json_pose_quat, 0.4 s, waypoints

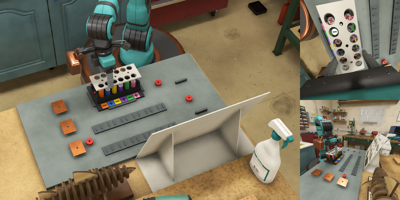R 609 -266 111, 17 3 -98, 97 17 18, 73. Base. Camera 1774 -478 1411, -61 20 -77, 26 96 5
{"arm": {"position": [0.609, -0.266, 0.111], "rotation": [0.057, 0.641, 0.762, 0.068], "gripper": 0.073}, "base": [0.000, 0.000, 0.000]}

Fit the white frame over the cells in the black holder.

{"arm": {"position": [0.609, -0.266, 0.107], "rotation": [0.059, 0.637, 0.765, 0.071], "gripper": 0.069}}
